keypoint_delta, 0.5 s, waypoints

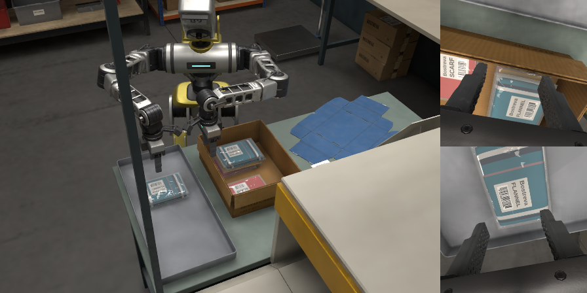R -225 1043 1100, -3 100 -1, 38 0 -92, 60. L -38 1041 1177, 2 100 0, -38 1 93, 60. Base. Camera 1200, 0 66 75, 100 0 0

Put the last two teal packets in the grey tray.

R665499595491499496490500496 L661502592511498507511499507 B500500500
